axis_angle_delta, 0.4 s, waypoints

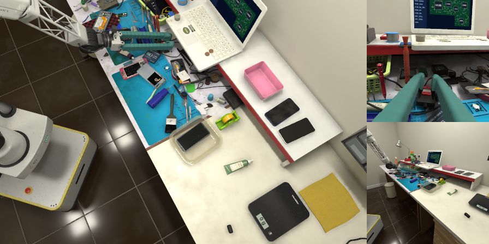R 743 740 44, 78 51 -35, 52 -85 -7, 22. Camera 1048 -115 1179, -8 35 -93, 96 27 1

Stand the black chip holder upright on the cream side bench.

position: -1.5 -1.1 2.7; rotation: -0.22 -0.97 0.03 1.2; gripper: 1.7
